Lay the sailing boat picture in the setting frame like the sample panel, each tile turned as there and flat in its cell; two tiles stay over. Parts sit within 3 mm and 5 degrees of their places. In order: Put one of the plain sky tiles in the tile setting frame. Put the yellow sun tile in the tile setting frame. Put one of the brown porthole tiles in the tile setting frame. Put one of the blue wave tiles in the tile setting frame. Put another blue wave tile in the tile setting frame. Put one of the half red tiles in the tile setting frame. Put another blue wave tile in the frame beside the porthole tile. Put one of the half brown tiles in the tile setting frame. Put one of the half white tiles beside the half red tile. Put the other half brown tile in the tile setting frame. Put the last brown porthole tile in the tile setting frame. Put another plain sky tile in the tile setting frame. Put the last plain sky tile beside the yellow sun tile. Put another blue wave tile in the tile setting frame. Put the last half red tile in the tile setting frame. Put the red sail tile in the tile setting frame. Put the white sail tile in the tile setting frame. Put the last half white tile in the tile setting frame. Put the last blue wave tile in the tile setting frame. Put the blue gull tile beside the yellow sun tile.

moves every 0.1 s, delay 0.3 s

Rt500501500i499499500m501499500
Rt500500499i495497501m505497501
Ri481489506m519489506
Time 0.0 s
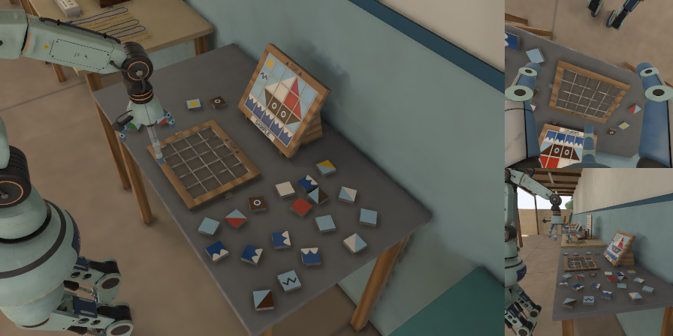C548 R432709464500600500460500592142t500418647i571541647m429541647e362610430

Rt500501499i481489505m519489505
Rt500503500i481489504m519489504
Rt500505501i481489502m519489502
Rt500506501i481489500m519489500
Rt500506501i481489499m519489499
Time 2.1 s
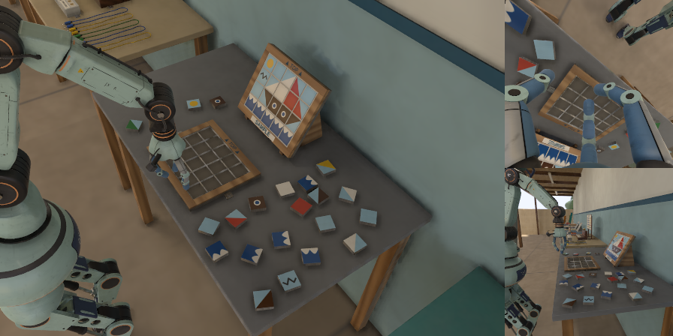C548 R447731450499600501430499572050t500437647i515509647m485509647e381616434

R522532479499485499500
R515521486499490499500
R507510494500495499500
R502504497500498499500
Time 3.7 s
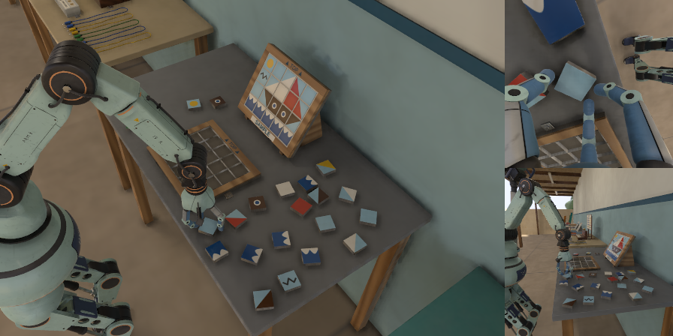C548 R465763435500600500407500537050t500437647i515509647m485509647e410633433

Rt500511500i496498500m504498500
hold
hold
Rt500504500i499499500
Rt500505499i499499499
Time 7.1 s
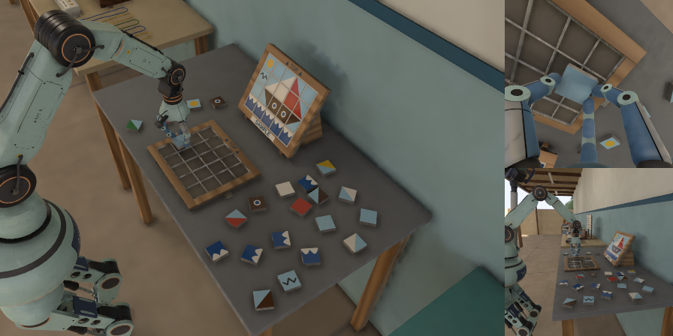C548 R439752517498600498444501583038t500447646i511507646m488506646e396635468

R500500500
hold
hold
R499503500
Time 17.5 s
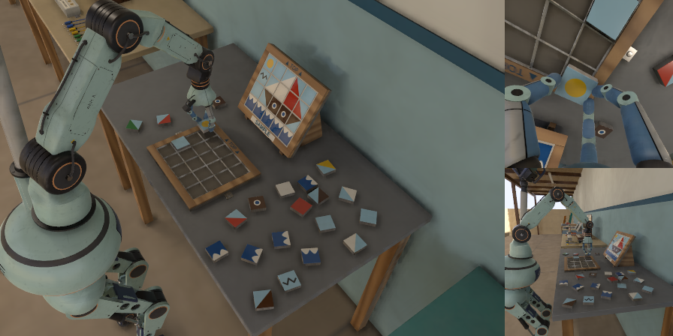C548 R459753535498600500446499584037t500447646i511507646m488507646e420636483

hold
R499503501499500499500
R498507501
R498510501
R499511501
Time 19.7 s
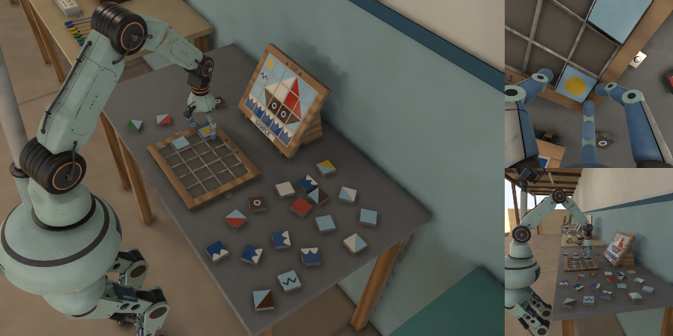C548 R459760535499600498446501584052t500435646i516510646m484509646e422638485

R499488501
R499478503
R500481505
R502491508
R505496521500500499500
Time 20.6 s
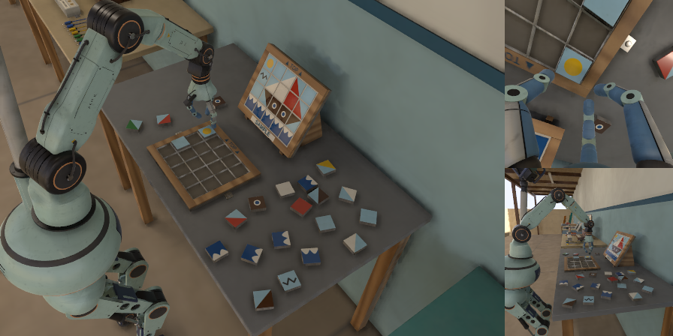C548 R460752542500600499446501584050t500436647i515509646m485509647e420637485

R508505554
R507507547502501499500
R507510541
R504511527
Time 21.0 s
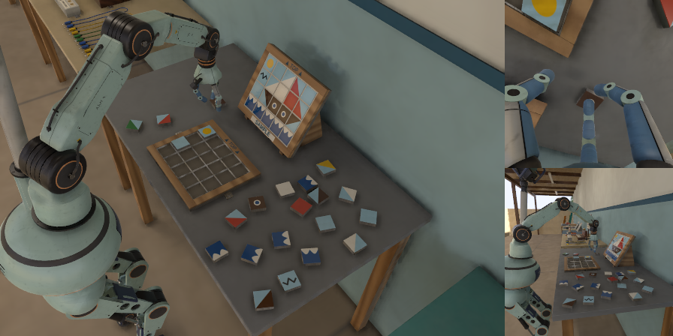C548 R464752565500600499447501585050t500436647i515509646m485509647e422651497

R502510513
R501505504
hold
hold
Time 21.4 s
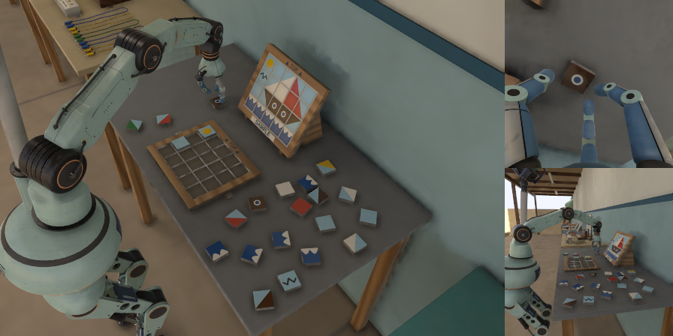C548 R466756580500600500447500585050t500436647i515509646m485509647e424668508

R501503500500501500500
R501508501
R500512501500501500500
R500513500
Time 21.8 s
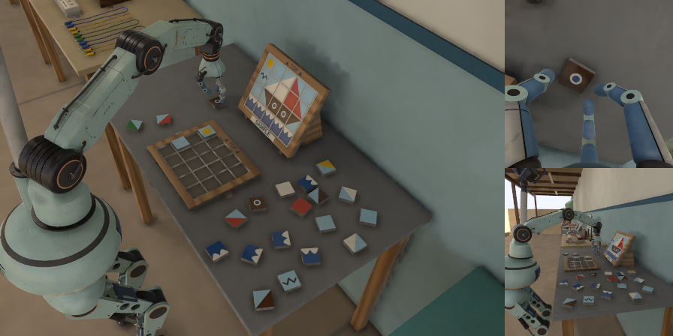C548 R466757581500600501448500585050t500436647i515509646m485509647e424670508

R500511500
R500507500
R500504500
hold
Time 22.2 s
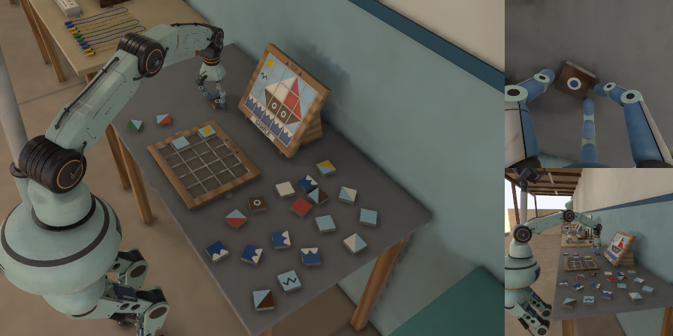C548 R466762581500600500449500586050t500436647i515509646m485509647e424672509

hold
hold
Rt500511500i497498500m504498500
hold
Ri497498500
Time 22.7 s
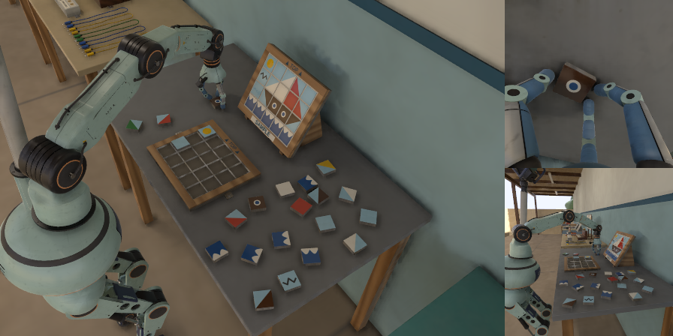C548 R466763581500600500449500586050t500436647i515509646m485509647e424673509

Rt500505500
Rt500506500m502498499
Rt500507500i498498500
Rt500508499i497497499m503496498
Rm503495498
Rt500508499i496496498m503494497
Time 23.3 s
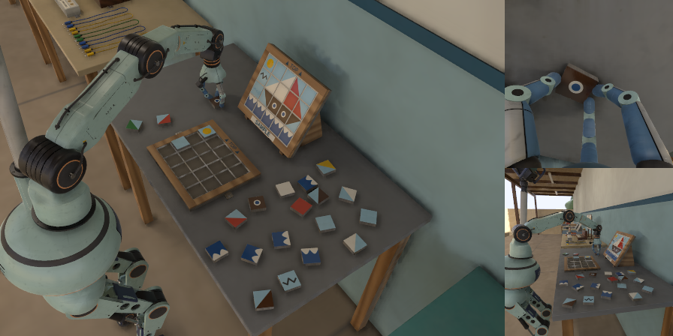C548 R466763581500600500449500586039t500447647i513508647m488508647e424673509

Ri497495498m504493497
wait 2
R500490500
R500481499
R499479496
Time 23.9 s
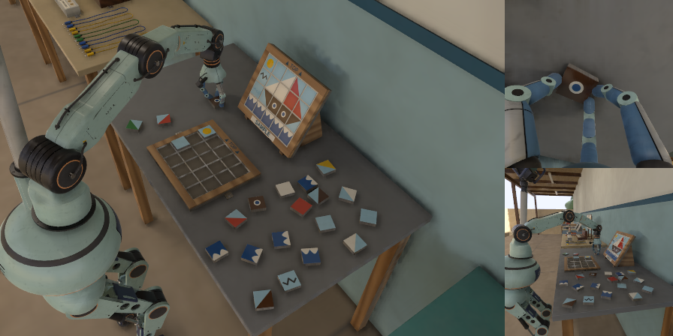C548 R466763581500600500449500586038t500448646i512507647m488507647e424673509

R498481490
R497484477
R494488464
R492492453500499500500
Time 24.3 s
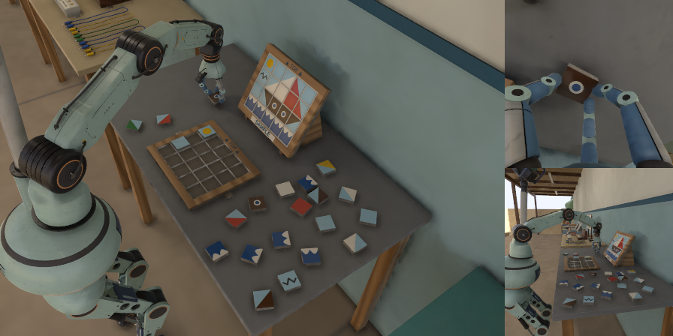C548 R466757580500600501449500586038t500448646i512507647m488507647e424669508

R491495448
R491497446
R490499445
R490500444499499500500
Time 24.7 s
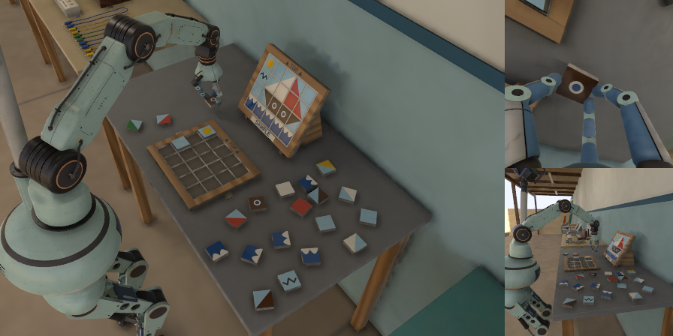C548 R463752566501600501448499585038t500448646i512507647m488507647e422652498

R490499446
R490499445500499501500
R491499446
R491500446
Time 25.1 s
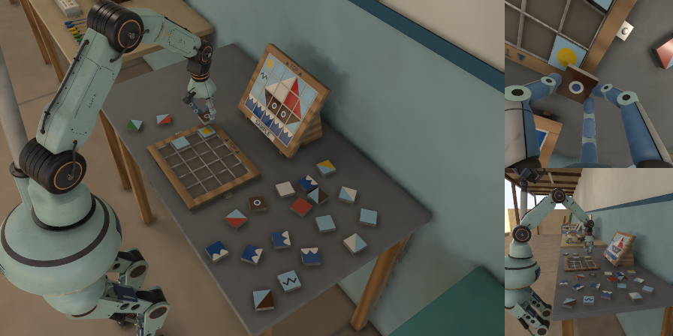C548 R459752542501600502447499585038t500448646i512507647m488507647e419636485

R491501446499499500500
R491502451
R493503460
R496503475
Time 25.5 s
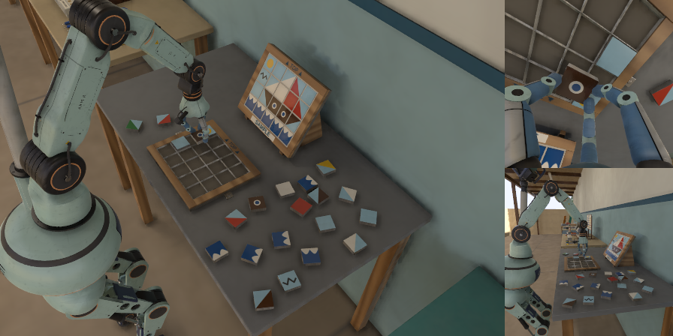C548 R455752517501600503447498585038t500448646i512507647m488507647e415626471

R498503488
R499502495
hold
R500500500
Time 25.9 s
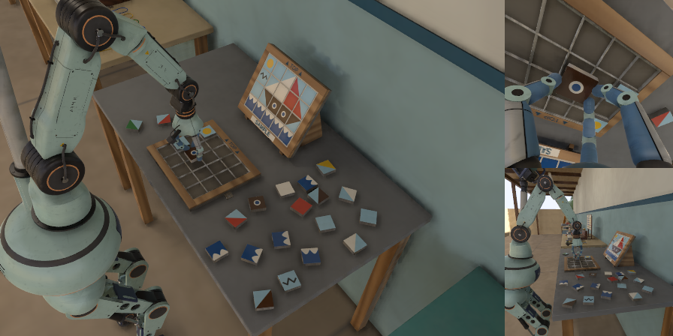C548 R452753500501600503446498584038t500448646i512507647m488507647e413622463

hold
hold
R501504501
R502508501499500501500
R502511501
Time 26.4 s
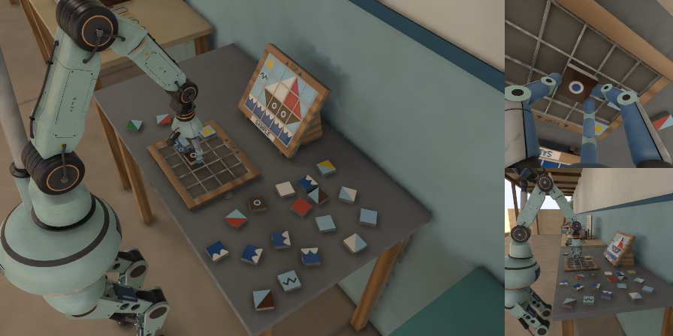C548 R452754499501600502446499584038t500448646i512507647m488507647e413622463

R501513500
R500511500
R500508500
hold
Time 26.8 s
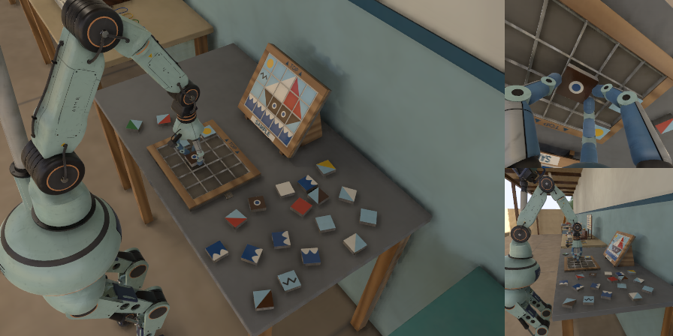C548 R453757499500600501446499584038t500448646i512507647m488507647e415623465

hold
Rt500488500i502501500m498501500
Rt500482499i504502500m496502500
Rt500478497i505503500m495503500
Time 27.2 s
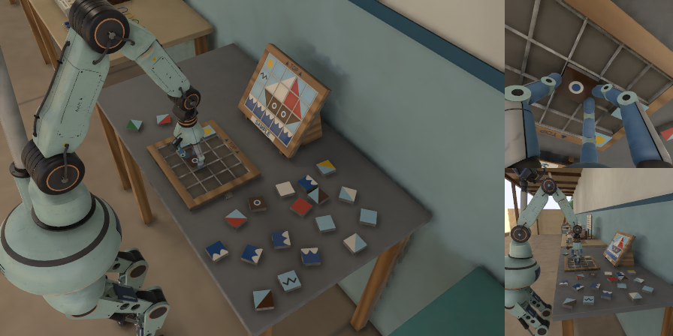C548 R453760499500600501446499584037t500447646i512507647m488507647e417625467

Rt500491499i503502500m497502500
Rt500503501i501500500m500501500
R500501500500500501500t500509502i499499500m501499500
Rm501499500
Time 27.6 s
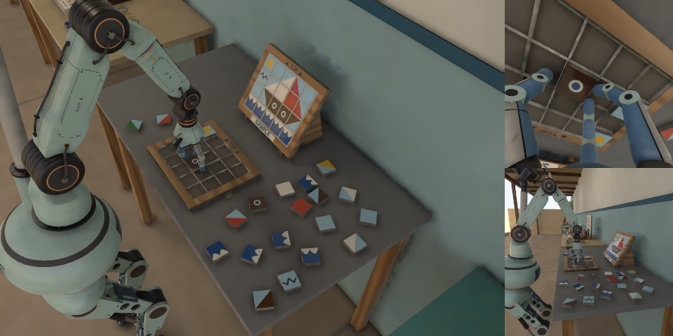C548 R453760499500600501446499584053t500431646i514509647m485509646e417625467

R500500500t500504500
hold
Rt500501500
hold
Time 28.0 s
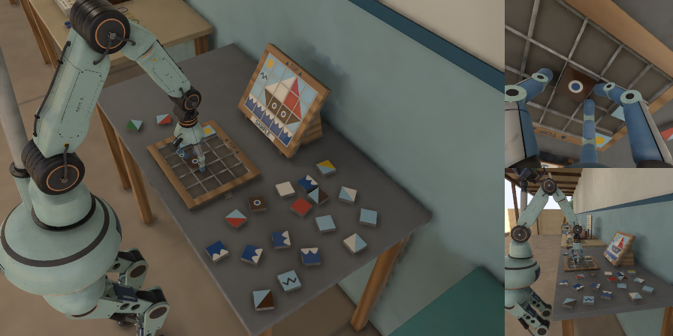C548 R453761499499600501446499584051t500435646i515509647m485509647e418625467

hold
R500488502
R500477502
R502481497
R508491491500501500500
R519496482500503500500
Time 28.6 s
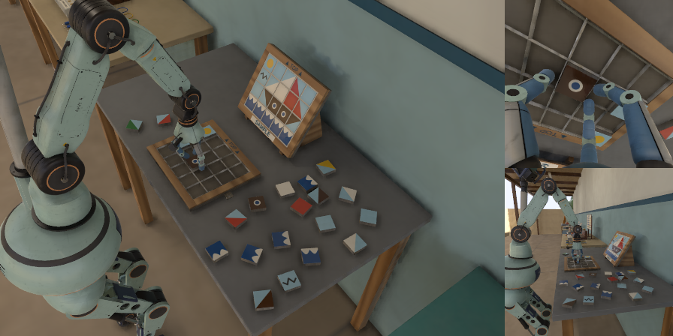C548 R453759499499600501446499584049t500437646i515508647m485509646e416624466

R528497473500505500500
R534498467499506500500
R539499463499506499500
R541500461499506499500
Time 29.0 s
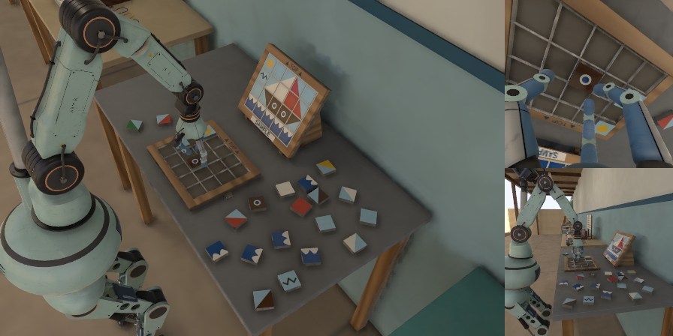C548 R457753495499600501448498585049t500437646i515508647m485509646e415622462

R542501460499507500500
R541501461499507500500
R542501460499506499500
R541500461499506499500
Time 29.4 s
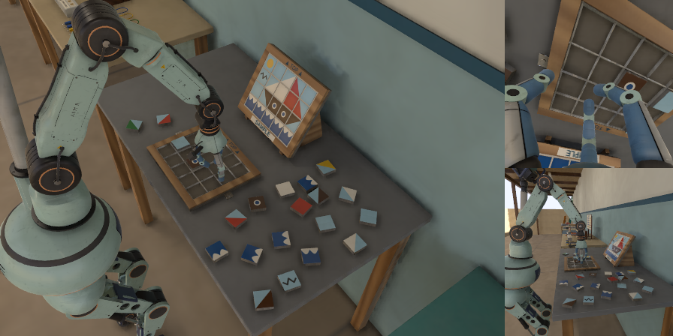C548 R473752479499600501456499590049t500437646i515508647m485509646e422624457

R541500460499507499500
R541501461499507499500
R541501461499507499500
R541500461499506499500
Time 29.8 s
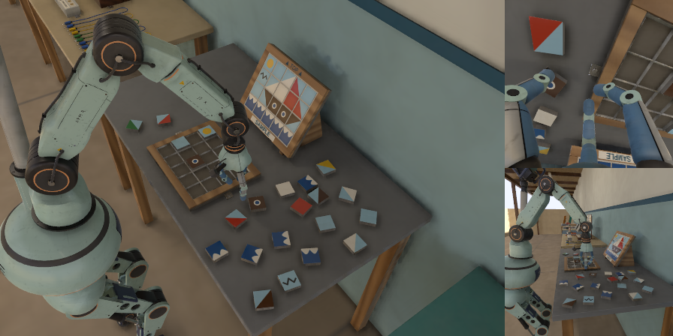C548 R492752462499600501465499594049t500437646i515508647m485509646e432629451

R541500461500506499500
R541501460500507499500
R541501461499507499500
R541502462499506499500
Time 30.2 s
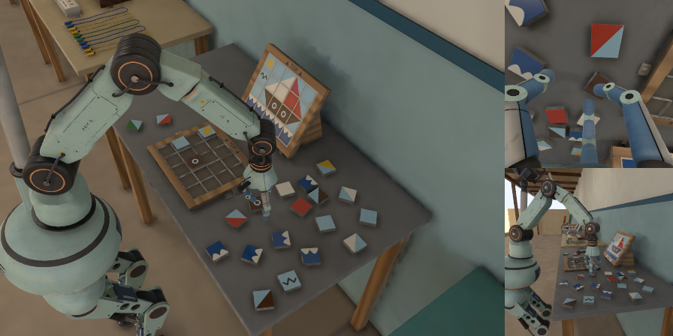C548 R510752444499600500475499597049t500437646i515508647m485509646e442636443

R540504462499506500500
R536508465499506500500
R530510471500505499500
R520510482
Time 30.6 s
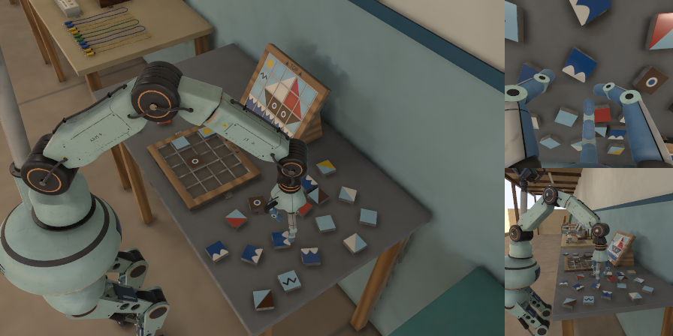C548 R528752427500600500485500599049t500437646i515508647m485509646e453648435

R510509492500501499500
R503506497499501499500
hold
hold
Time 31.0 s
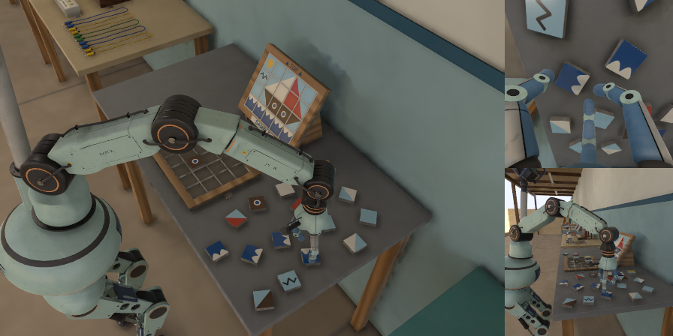C548 R541756414499600500491499600049t500437646i515508647m485509646e461664427

R502503501
R503507501
R502510501
R501511501
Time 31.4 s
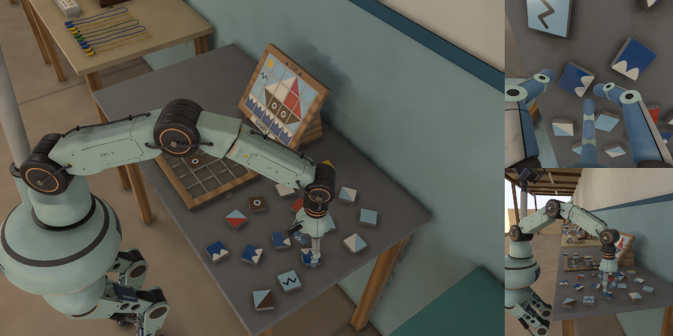C548 R542758414500600500492500600049t500437646i515508647m485509646e462665427

R501509500
R501506500
R500503500
hold
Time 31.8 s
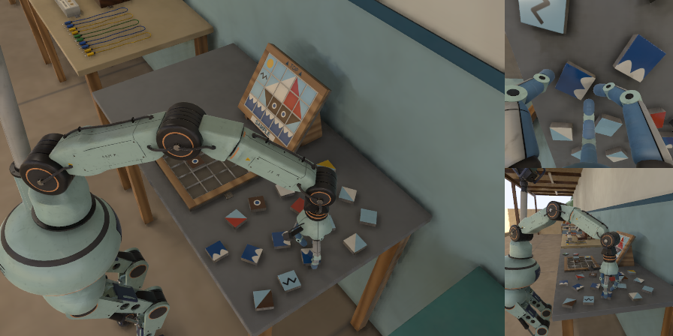C548 R543762414500600500492500600049t500437646i515508647m485509646e463668427

hold
Rt500511500i497498500m503498500
hold
hold
Rt500505500
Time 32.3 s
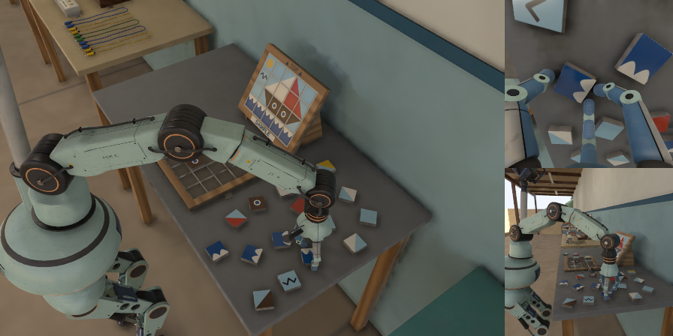C548 R543763414500600500492500600049t500437646i515508647m485509646e464669427

Rt500506500m502499500
Rt500508500i498499499m503498500
Rt500508500i498498498m503497499
Rt500508500i497497498m503496498
Rt500508500i497495498m503495497
Ri497494498m503493497
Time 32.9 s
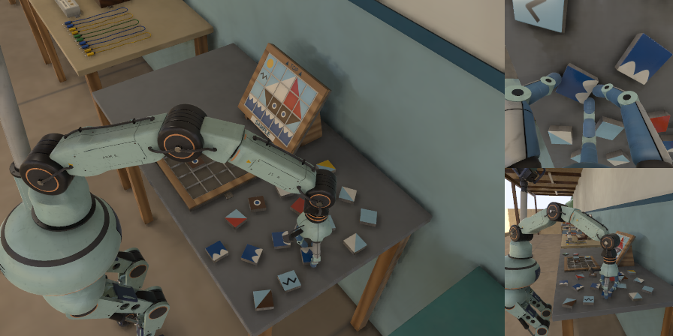C548 R543763414500600500492500600038t500448647i512508647m488508648e463669427

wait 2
R500491500
R499481500
R497478502501501500500
R492482506501503500500
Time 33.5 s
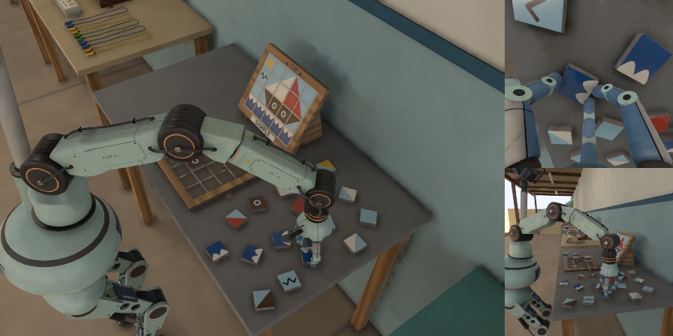C548 R543763414500600500492500600038t500448647i512507647m488507647e463669427

R481485513500508500500
R469488521499512500500
R460492527500515500500
R456496530500517500500
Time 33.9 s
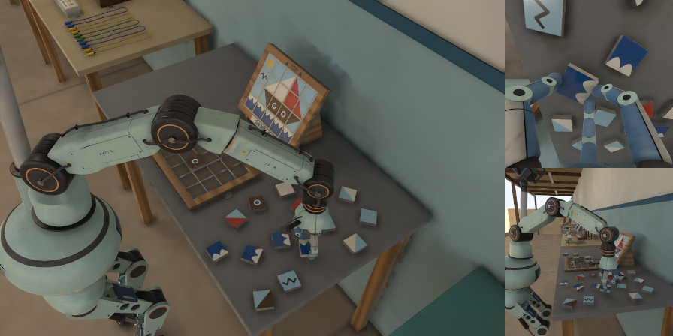C548 R540755416500600501496499600037t500447647i512507647m488507647e461663428

R454498531500518501500
R454499531500518501500
R455499531500517501500
R454499531500517501500
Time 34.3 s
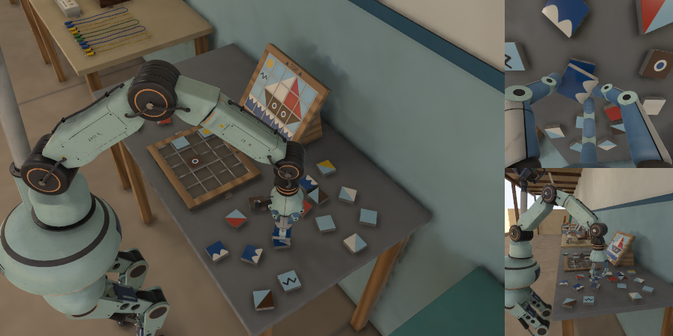C548 R522752428501600500520500598037t500447647i512507647m488507647e450645435

R454499531500518501500
R454499532500518501500
R455499531500518500500
R455500531500518500500
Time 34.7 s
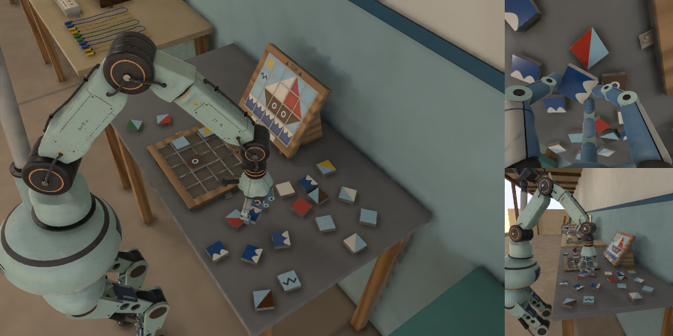C548 R502752442501600499546500589037t500447647i512507647m488507647e438633442

R455501531501517501500
R455501531501517501500
R460502527500516501500
R466503523500514501500
